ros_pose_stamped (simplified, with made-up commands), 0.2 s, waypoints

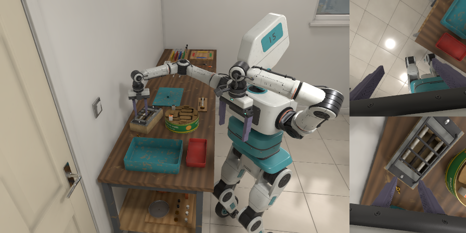R 455 -572 134, 1 0 -100, -91 41 0, 55. L 345 141 387, 0 0 -100, 0 -100 0, 128. Base. Camera 986 769 1025, -42 -72 -54, -85 52 -3
right_pose: {position: {x: 0.4546, y: -0.5716, z: 0.1337}, orientation: {x: -0.542, y: 0.840, z: -0.001, w: 0.003}}
right_gripper: {position: 0.0555}
left_pose: {position: {x: 0.3454, y: 0.1409, z: 0.3871}, orientation: {x: 1.000, y: 0.000, z: 0.000, w: 0.000}}
left_gripper: {position: 0.1280}
base: {forward: 0.0000, left: 0.0000, turn_left: 0.000}

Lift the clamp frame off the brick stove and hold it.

right_pose: {position: {x: 0.4202, y: -0.6065, z: 0.1337}, orientation: {x: -0.416, y: 0.909, z: -0.002, w: -0.001}}
right_gripper: {position: 0.0955}
left_pose: {position: {x: 0.3453, y: 0.1409, z: 0.3872}, orientation: {x: 1.000, y: 0.000, z: 0.000, w: 0.000}}
base: {forward: 0.0001, left: 0.0001, turn_left: 0.000}
